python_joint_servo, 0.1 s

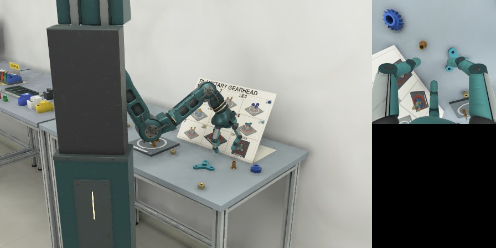R joints 68 21 106 -16 -89 -159, 219 -428 83, 1 0 -100, 8 100 0, 64, tips 0 -41 152, 35 20 152, -35 20 152. Torso joints 710. Base. Camera -1356 -342 745, 94 4 -34, 4 -100 1
arm.servo_j([1.192, 0.361, 1.842, -0.279, -1.559, -2.773])
arm.gripper.move(0.064)
arm.move_thumb(0.000, -0.041, 0.152)
arm.move_index(0.035, 0.020, 0.152)
arm.move_middle(-0.035, 0.020, 0.152)
torso.move(0.710)
base.move(0.000, 0.000, 0.000)

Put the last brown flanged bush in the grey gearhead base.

arm.servo_j([1.249, 0.418, 1.673, -0.298, -1.447, -2.736])
arm.move_index(0.034, 0.020, 0.152)
